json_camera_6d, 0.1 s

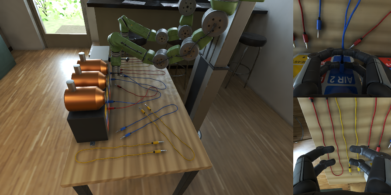R -182 -380 1288, -5 75 66, 5 66 -75, 33, tips 18 -24 131, 18 25 130, -18 24 131, -18 -25 131. L -220 -166 1076, -11 75 66, 15 66 -73, 0, tips 18 7 129, 18 -4 130, -18 -11 128, -18 11 128. Base. Camera 672, 6 -75 -66
{"right": {"position": [-0.182, -0.380, 1.288], "rotation": [0.998, 0.004, 0.070, 0.049, 0.660, -0.750], "gripper": 0.033, "thumb": [0.018, -0.024, 0.131], "index": [0.018, 0.025, 0.130], "middle": [-0.018, 0.024, 0.131], "ring": [-0.018, -0.025, 0.131]}, "left": {"position": [-0.220, -0.166, 1.076], "rotation": [0.982, -0.016, 0.190, 0.153, 0.665, -0.731], "gripper": 0.000, "thumb": [0.018, 0.007, 0.129], "index": [0.018, -0.004, 0.130], "middle": [-0.018, -0.011, 0.128], "ring": [-0.018, 0.011, 0.128]}, "base": [0.000, 0.000, 0.000]}

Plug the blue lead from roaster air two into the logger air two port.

{"right": {"position": [-0.182, -0.381, 1.288], "rotation": [0.998, 0.004, 0.069, 0.049, 0.660, -0.750], "gripper": 0.033, "thumb": [0.018, -0.024, 0.131], "index": [0.018, 0.025, 0.130], "middle": [-0.018, 0.025, 0.131], "ring": [-0.018, -0.026, 0.131]}, "left": {"position": [-0.231, -0.166, 1.073], "rotation": [0.981, -0.009, 0.195, 0.152, 0.660, -0.736], "gripper": 0.000, "thumb": [0.018, -0.012, 0.113], "index": [0.018, 0.025, 0.103], "middle": [-0.018, 0.017, 0.105], "ring": [-0.018, -0.017, 0.105]}, "base": [0.000, 0.000, 0.000]}
